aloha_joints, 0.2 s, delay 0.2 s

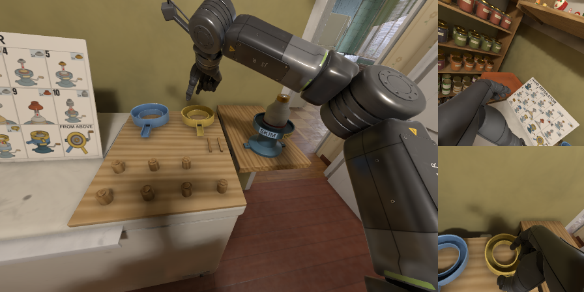R joints 133 26 -94 74 -103 82 -86, 699 -126 147, 20 32 -92, 79 -61 -4, 34, tips 15 13 124, 14 80 126, 6 44 74, -10 40 66, -22 39 59. L joints 68 129 30 109 114 -94 112, 258 345 423, 82 -35 -46, -40 -92 -1, 96, tips 15 12 123, 21 -106 124, 4 -106 125, -13 -107 122, -28 -104 102. Torso joints 107. Base. Head -20 24. Camera 230 -31 329, 70 -31 -64, -33 -94 10
[1.183, 2.251, 0.517, 1.900, 1.993, -1.635, 1.951, 1.00, 0.015, 0.012, 0.123, 0.021, -0.106, 0.124, 0.004, -0.106, 0.125, -0.013, -0.107, 0.122, -0.028, -0.104, 0.102, 2.330, 0.455, -1.642, 1.300, -1.805, 1.431, -1.505, 0.36, 0.015, 0.013, 0.124, 0.014, 0.080, 0.126, 0.006, 0.044, 0.074, -0.010, 0.040, 0.066, -0.022, 0.039, 0.059, 0.107, 0.000, 0.000, 0.000, -0.349, 0.419]

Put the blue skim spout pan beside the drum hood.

[1.184, 2.251, 0.517, 1.900, 1.993, -1.635, 1.951, 1.00, 0.015, 0.012, 0.123, 0.021, -0.106, 0.124, 0.004, -0.106, 0.125, -0.013, -0.107, 0.122, -0.028, -0.104, 0.102, 2.205, 0.271, -1.607, 1.091, -1.872, 1.187, -1.511, 0.36, 0.015, 0.013, 0.124, 0.014, 0.080, 0.126, 0.006, 0.044, 0.074, -0.010, 0.040, 0.065, -0.021, 0.039, 0.059, 0.107, 0.000, 0.000, 0.000, -0.349, 0.419]
